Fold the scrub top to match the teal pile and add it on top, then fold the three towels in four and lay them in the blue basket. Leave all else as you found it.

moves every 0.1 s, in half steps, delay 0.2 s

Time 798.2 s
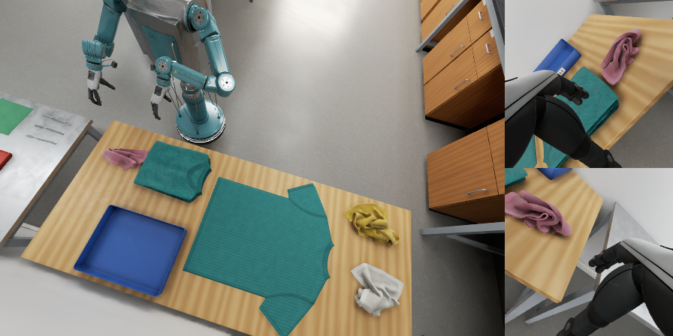C568 R318728434500600500460500408096t515488623i521606624m504606625e300718513 L398723414500600500540500592096t515512623i521394624m504394625e478696432

hold
B500502500
B500506501
B500512501
B501518501
B501524502
B501529503
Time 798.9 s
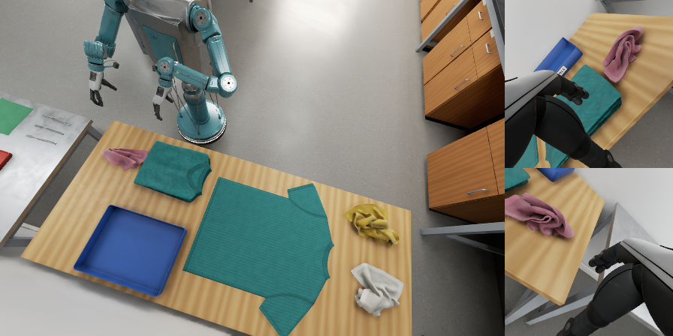C568 R321728433500600500460500408096t515488623i521606624m504606625e303718512 L401723413500600500540500592096t515512623i521394624m504394625e481696431

B501534503
B501540503
B501545504
B501549505
B501552505
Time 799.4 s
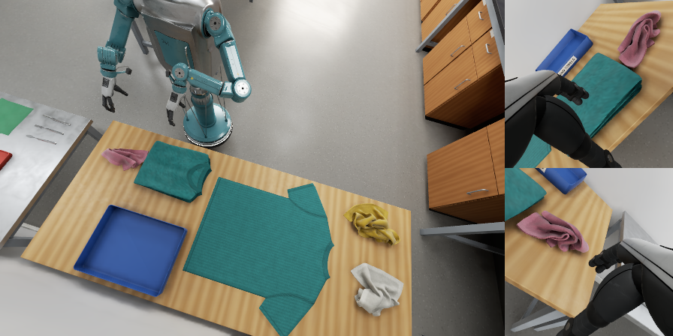C568 R340728424500600500461500408096t515488623i521606624m504606625e319718503 L420723405500600500539500592096t515512623i521394624m504394625e498696425

B501556505
B501560505
B501563505
B502566506
B502568506
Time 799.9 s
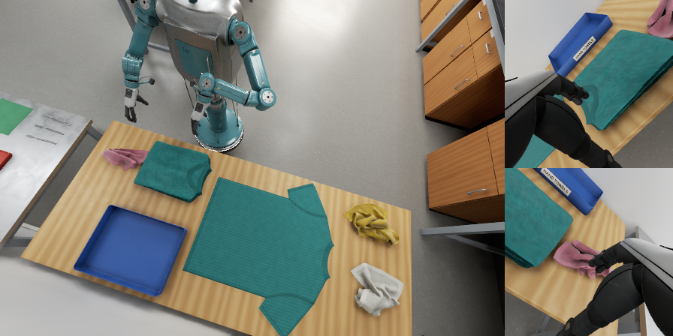C568 R371728409500600500463500407096t515488623i521606624m504606625e347718489 L451723392500600500537500593096t515512623i521394624m504394625e528696414

B501569506
B501570506
B502571506
B502571506
B501571506
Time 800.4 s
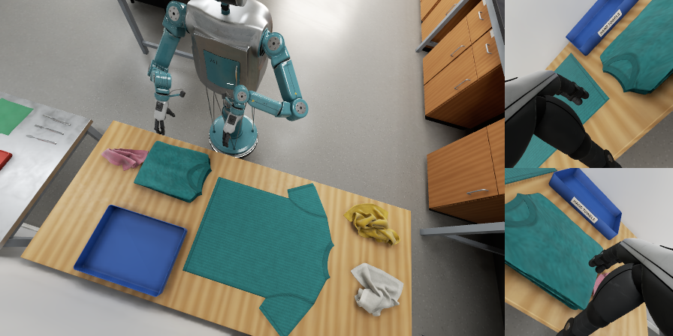C568 R409728393500600500465500406096t515488623i521606624m504606625e383718472 L490723377500600500535500594096t515512623i521394624m504394625e565696401

B501570506
B501568506
B502566506
B502565506
B501562506
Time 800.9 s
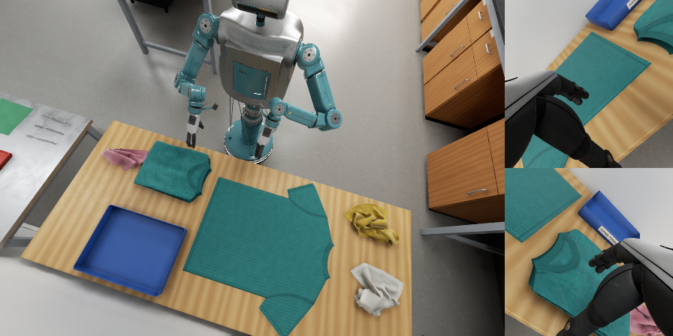C568 R448728376500600500467500405096t515488623i521606624m504606625e421718455 L530723363500600500533500595096t515512623i521394624m504394625e604696388

B501559505
B501555505
B501551505
B501547504
B501542503
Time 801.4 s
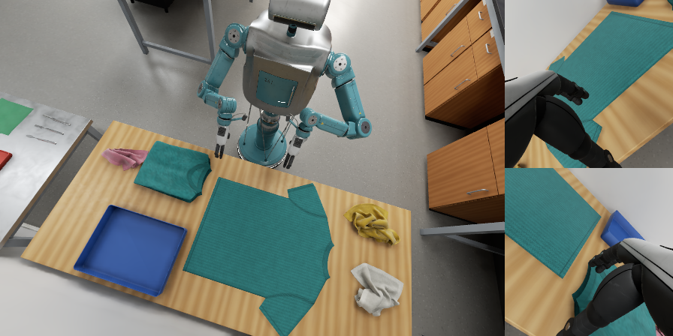C568 R482728363500600500469500405096t515488623i521606624m504606625e454718441 L564723351500600500531500595096t515512623i521394624m504394625e639696378

B501537503
B501532503
B501527503
B501522502
B500516501
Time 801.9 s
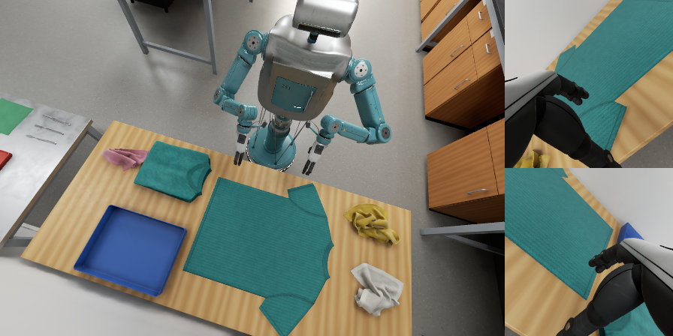C568 R503728355500600500471500404096t515488623i521606624m504606625e475718432 L585723345500600500529500596096t515512623i521394624m504394625e661696372

B500510501
hold
hold
hold
hold
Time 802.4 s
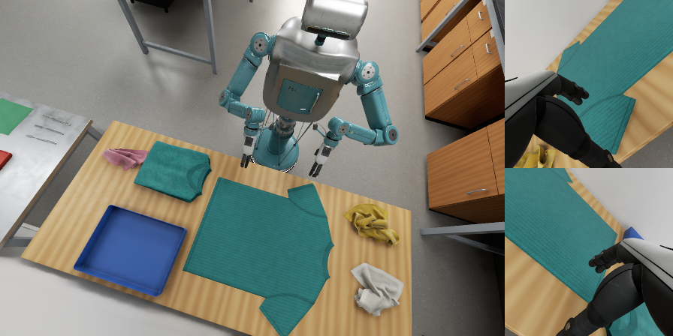C568 R510728353500600500471500404096t515488623i521606624m504606625e483718429 L592723343500600500529500596096t515512623i521394624m504394625e669696370

hold
hold
hold
R494506495t500502501i500498501m500498500 L502506497t500498501i500502501m500502500
R484512491t500507501i500493501m500492500 L506516492t500493501i500507501m500508500
R476520485t500511501i500489501m500488500 L507524488t500489501i500511501m500512500
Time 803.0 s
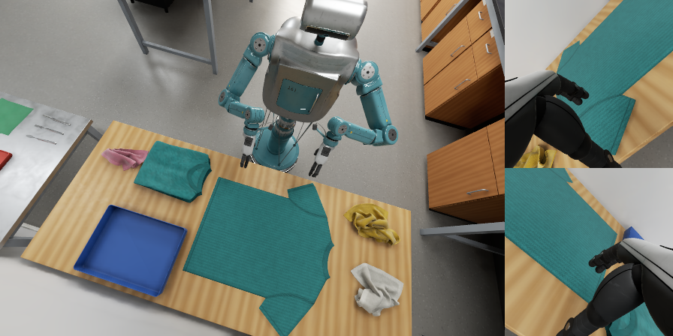C568 R510728353500600500471500404096t515488623i521606624m504606625e483718429 L591723343500600500529500596096t515512623i521394624m504394625e669696370

R472526481t500512501i500487500m500488500 L509530484t500488500i500513500m500512500
R467528481t500512500i500489500m500488500 L510534483t500488500i500511500m500512500
R467528481t500512500i500489500m500488500 L510534483t500488500i500512500m500512500
R469530482t500511500i500488500m500488500 L509534484t500487500i500512500m500512500
R470530480t500512500i500488500m500488500 L510532483t500487500i500512500m500512500
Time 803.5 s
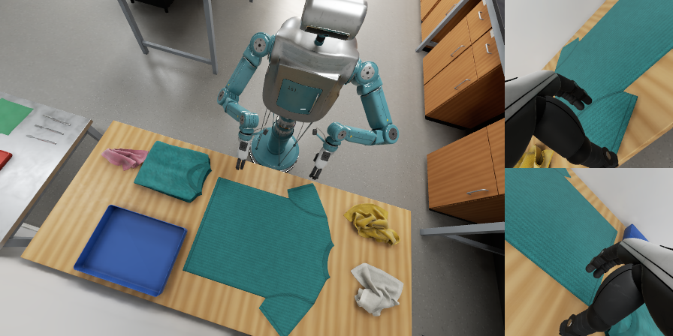C568 R503734349500600500471500404075t515501625i521591625m504592625e481718431 L593730339500600500529500596074t516498624i521409625m504408625e672697373

R468528479t500504500i500499500m500499500 L512532484t500496500i500501500m500501500
R465528479t501513498i500494499m500497499 L510532483t500488499i500506499m500504499
R467528481t500501500i500497500m500497500 L510534483t500499500i500502500m500503500
R468528479t500499500i500499500m500498500 L510534483t500497500i500504500m500503500
R468528479t500507500i500494500m500496500 L510532483t501488498i500510499m500507499
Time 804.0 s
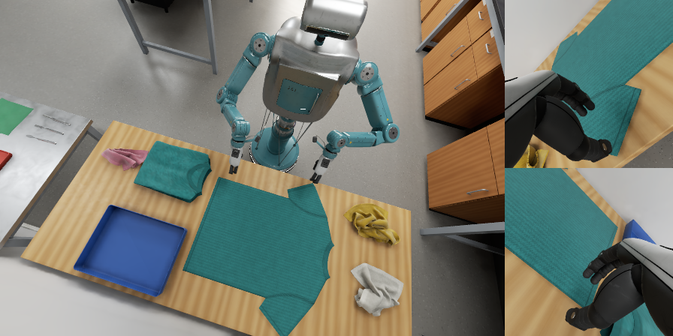C568 R494742343500600500471500404050t515515624i521580625m504581625e480717432 L596739335500600500529500596049t515484624i521421625m504419625e675699376

R468528479t500501500i500499500m500498500 L510532483t500499500i500501500m500501500
R467528481t500505500i500496500 L510532483t500503500i500498500
R470528480t499497500i500502500 L510532483
R470528480 L510534483
R468528479t500497500 L509534484
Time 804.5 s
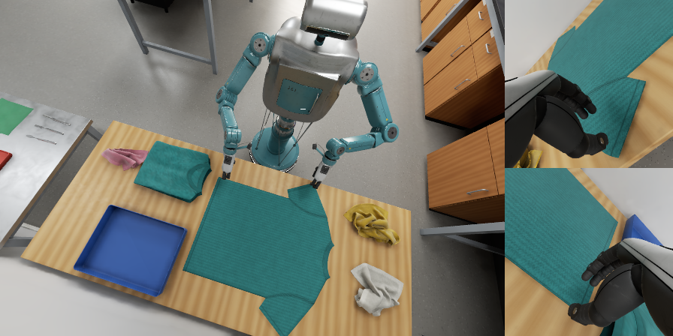C568 R486750338500600501471501404039t516521624i521574625m504576625e479716431 L599748330500600500529500596037t516478624i521427625m504425625e676701378

R467528481 L509532484
R469526482 L509532484e500500500
R475520484 L510526487
R484516488 L507518490
R492508494 L504510495
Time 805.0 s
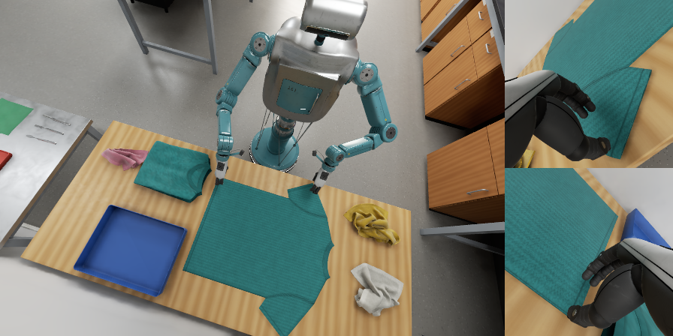C568 R477757333500600500471500404042t515518624i521575625m504576625e479715428 L602757325500600500529500596043t515482624i521424625m504424625e676702379

hold
hold
hold
R500506500 L500504503
R500510500 L502510504
R500516500 L504516505
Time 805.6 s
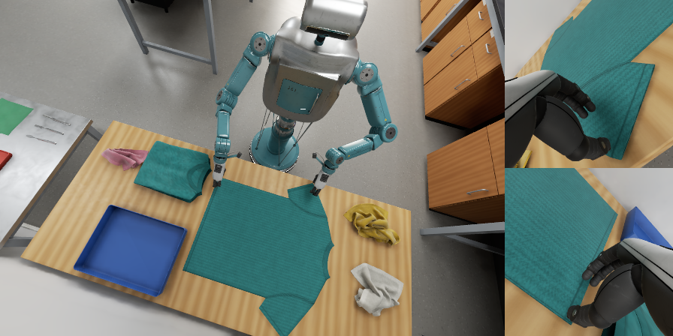C568 R475759331500600500471500404042t515518624i521575625m504576625e480714427 L602759324500600500529500596043t515482624i521424625m504424625e676702379

R498520499 L505520506
R500522500 L504522505
R500522500 L502522504
R500520500 L500518503
R501514498 L500514500
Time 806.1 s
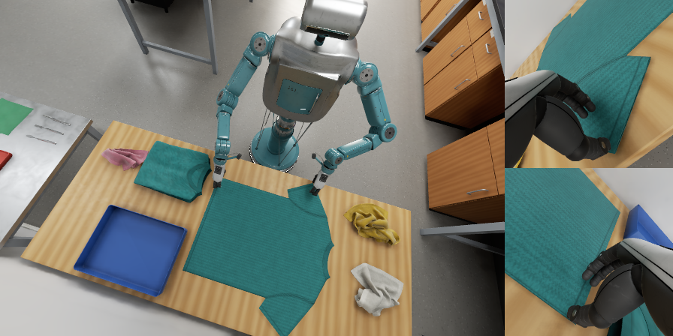C568 R475763331500600500471500404042t515518624i521575625m504576625e481715427 L603764325500600500529500596043t515482624i521424625m504424625e676704380

hold
R500502500
hold
hold
R500504500 L500504500
R500508497 L500508500
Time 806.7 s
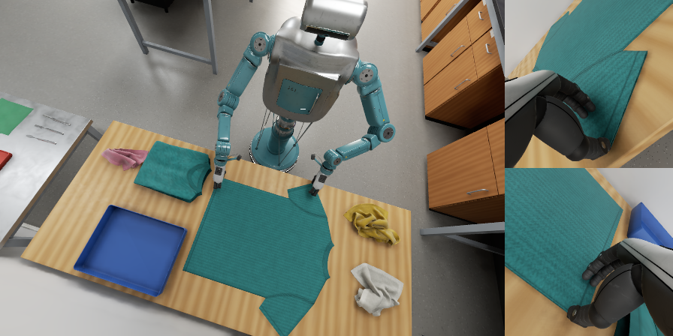C568 R475767331500600500471500404042t515518624i521575625m504576625e482716427 L603767326500600500529500596043t515482624i521424625m504424625e676705381

R500510497 L498510499
R498508499 L500508497
hold
hold
hold
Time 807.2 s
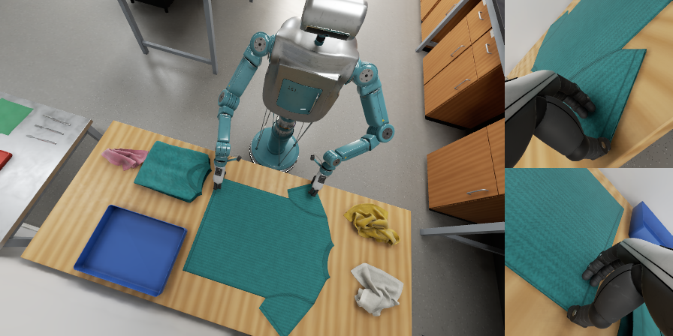C568 R474768330500600500471500404042t515518624i521575625m504576625e482716426 L603768325500600500529500596043t515482624i521424625m504424625e675706381

R500502500 L500504500
R500504500 L500506500
R500506500 L500506500
R500508500 L502508501
hold
Ri500501500 Lt500500501
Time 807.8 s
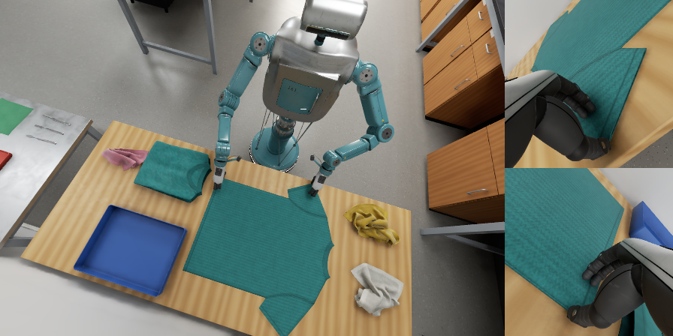C568 R474769330500600500471500404042t515518624i521575625m504575625e483716426 L603769325500600500529500596043t515482624i521424625m504424625e675706381

R500506500
Rm500501501 Lm500500501
Rt500503500i500498500m500498500 Lt500497500i500502500m500502500
Rt500505500i500496500m500496500 Lt500495499i500504500m500505500
Lt500495500
Rt500504500i500496500m500496500 Lt500495500i500504500m500505500
Rt500504500i500496500m500496500 Lt500496500i500504500m500504500
